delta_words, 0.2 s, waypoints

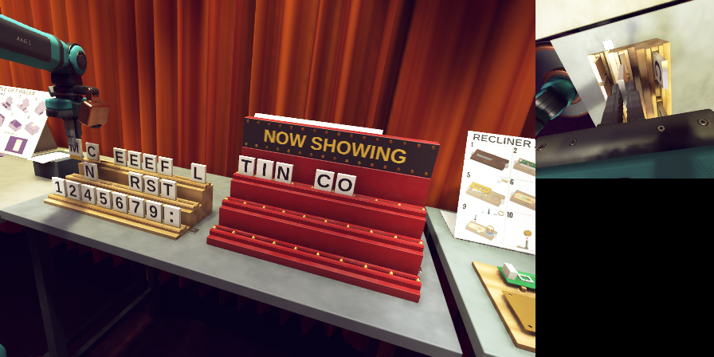R -542 230 867, 0 100 0, 33 0 94, 7. Camera 400, 3 32 95, 100 -9 0

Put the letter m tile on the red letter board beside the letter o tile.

R right 33 up 47 near 7 tipaway 0 close 7
